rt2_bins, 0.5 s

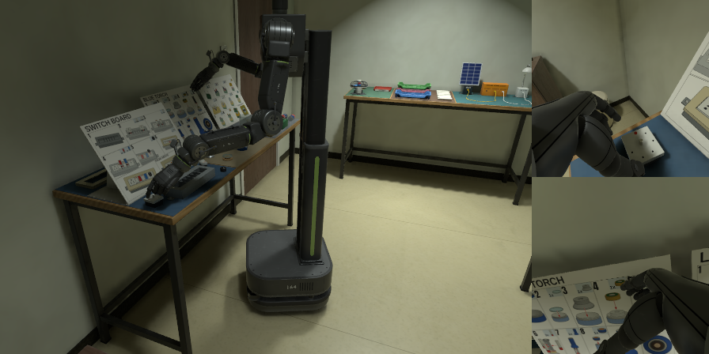R 454 -329 281, 32 72 -61, 72 -60 -34, 81, tips 13 -10 103, 18 89 104, 3 90 105, -11 90 102, -24 88 86. L 501 486 57, 45 -28 -85, -53 -85 0, 40, tips 13 -3 104, 12 -76 105, 6 -36 62, -8 -33 55, -18 -33 50. Base. Camera 181 1553 567, -4 -92 -40, -100 5 -1

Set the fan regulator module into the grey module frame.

0 128 128 128 128 128 128 0 128 128 128 128 128 128 128 128 128 128 128 128 128 128 128 139 121 109 128 128 128 167 128 123 128 128 135 128 128 128 128 128 128 128 128 128 128 128 128 128
